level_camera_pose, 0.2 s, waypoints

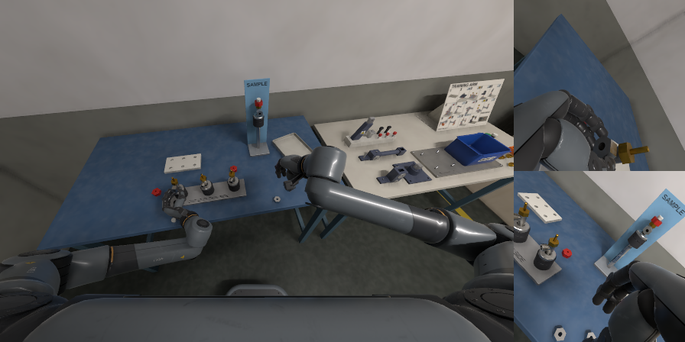R 99 484 336, -1 100 0, -37 0 93, 43, tips 17 17 123, 26 77 124, 6 76 124, -13 40 67. L -333 605 366, -18 1 98, 93 -31 18, 21, tips 18 -29 123, 26 -69 125, 6 -63 123, -14 -43 56. Base. Head 0 52. Camera 696, 0 79 62, 100 0 0
R525621334499600500463500593043t500500500i500500500m500500500r500500500 L417651341482501598593469518021t500500500i500500500m500500500r500500500 B500500500 E500500

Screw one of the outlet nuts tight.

Rt500499500 L417651341482500598594470518024t500501500i500499500m500499500
